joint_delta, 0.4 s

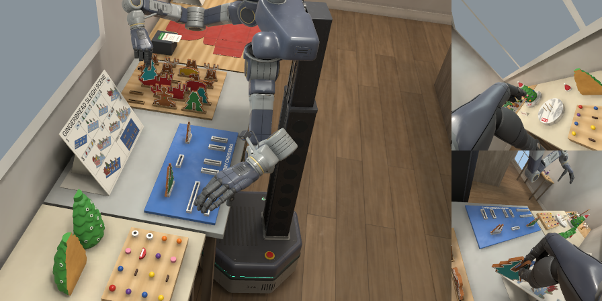R joints 31 68 -55 68 94 -105 -78, 499 -133 1084, 1 3 -100, -40 92 3, 0, tips 15 37 125, 16 55 127, 7 44 68, -10 41 61, -22 40 55. L joints 91 44 3 92 50 -89 -37, 233 697 1169, 39 27 -88, -73 -49 -48, 96, tips 15 12 123, 21 -106 124, 4 -106 125, -13 -107 122, -28 -104 102. Torso joints 676. Base. Camera 283 1578 2128, -6 -75 -66, -100 2 6

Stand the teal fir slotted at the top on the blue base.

R407507451547550529514500t501507498i501493498m500500500r500500500l500500500 B500500500
